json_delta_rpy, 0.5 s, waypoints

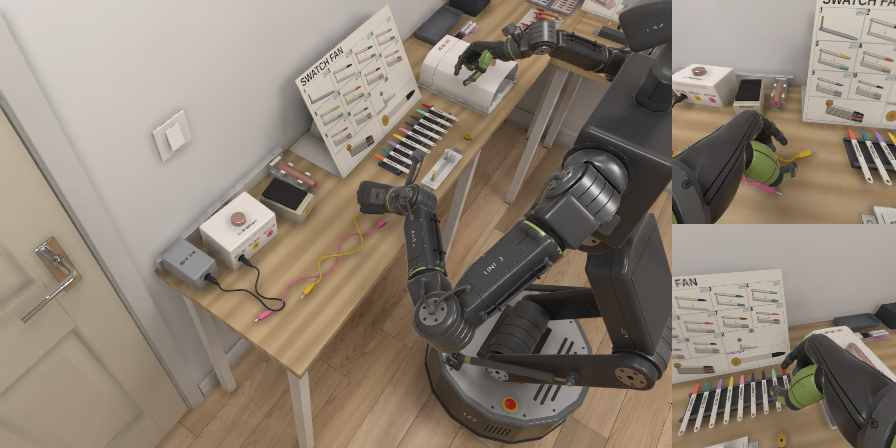R 464 -227 181, 29 52 -80, 88 -48 0, 17, tips 15 25 125, 15 69 125, 7 43 75, -10 40 66, -22 39 60. L 464 179 74, 23 -56 -80, -92 -39 1, 17, tips 15 -24 124, 15 -69 126, 7 -43 74, -10 -41 66, -21 -39 59. Base. Camera 32 957 1119, 35 -49 -80, -81 -59 1

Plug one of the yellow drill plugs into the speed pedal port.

{"right": {"position": {"x": -0.2, "y": -0.2, "z": 0.1}, "rotation": {"roll": 0.1, "pitch": 0.0, "yaw": 0.0}, "grip": 0.18, "thumb": {"thumb_x": 0.1, "thumb_y": -0.1, "thumb_z": -0.8}, "index": {"index_x": -0.2, "index_y": -0.1, "index_z": -0.1}, "middle": {"middle_x": 0.0, "middle_y": 0.0, "middle_z": 0.1}, "ring": {"ring_x": -0.1, "ring_y": -0.7, "ring_z": -0.1}, "little": {"little_x": 0.4, "little_y": 0.1, "little_z": -0.1}}, "left": {"position": {"x": 26.4, "y": -32.1, "z": -61.3}, "rotation": {"roll": 0.0, "pitch": 0.0, "yaw": -0.2}, "thumb": {"thumb_x": 0.1, "thumb_y": 0.1, "thumb_z": 0.0}, "index": {"index_x": -0.1, "index_y": 0.2, "index_z": 0.0}, "middle": {"middle_x": 0.0, "middle_y": -0.1, "middle_z": 0.2}, "ring": {"ring_x": -0.1, "ring_y": 0.2, "ring_z": -0.2}, "little": {"little_x": -0.5, "little_y": -0.3, "little_z": -0.7}}}
